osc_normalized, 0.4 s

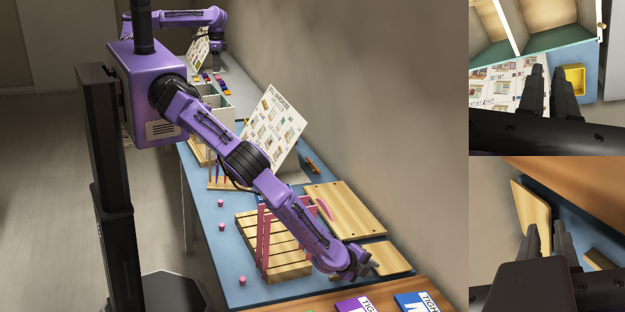R 502 -624 43, 82 8 -57, -57 -6 -82, 20. L 440 370 348, 0 -1 -100, 50 87 0, 14. Base. Camera -273 -1359 962, 37 79 -49, 91 -42 1

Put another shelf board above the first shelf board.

[0.107, 0.006, -0.080, 0.000, 0.000, 0.000, 0.57, 0.000, 0.000, 0.000, 0.000, 0.000, 0.000, 0.71, 0.000, 0.000, 0.000]
